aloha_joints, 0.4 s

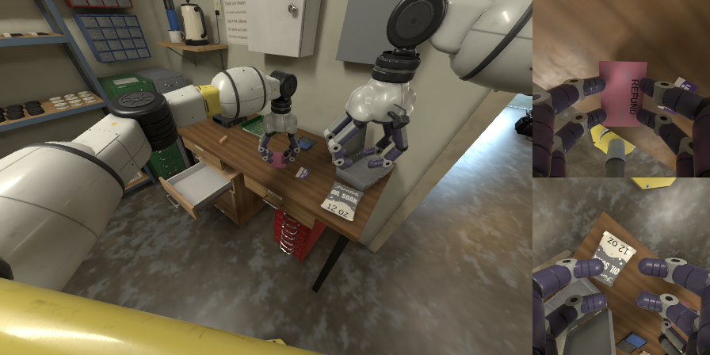R joints 114 33 -93 99 111 -97 -32, 648 -187 1064, 0 0 -100, -15 99 0, 48, tips 29 -36 211, 29 37 211, -29 37 211, -29 -37 211. L joints 97 8 -95 53 -82 90 -38, 889 81 881, 1 0 -100, 13 -99 0, 50, tips 29 39 230, 29 -37 230, -29 -37 230, -29 39 230. Torso joints 533. Camera 153 14 1405, 73 13 -67, 17 -99 0
[1.691, 0.133, -1.663, 0.921, -1.437, 1.578, -0.656, 0.25, 0.029, 0.039, 0.230, 0.029, -0.037, 0.230, -0.029, -0.037, 0.230, -0.029, 0.039, 0.230, 1.988, 0.572, -1.619, 1.720, 1.943, -1.693, -0.562, 0.24, 0.029, -0.036, 0.211, 0.029, 0.037, 0.211, -0.029, 0.037, 0.211, -0.029, -0.037, 0.211, 0.533]

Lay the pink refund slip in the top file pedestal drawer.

[1.707, 0.255, -1.694, 1.019, -1.417, 1.552, -0.388, 0.24, 0.029, 0.038, 0.230, 0.029, -0.035, 0.229, -0.029, -0.036, 0.229, -0.029, 0.036, 0.228, 1.987, 0.573, -1.619, 1.721, 1.942, -1.692, -0.562, 0.24, 0.029, -0.037, 0.211, 0.029, 0.038, 0.211, -0.029, 0.038, 0.211, -0.029, -0.038, 0.211, 0.534]
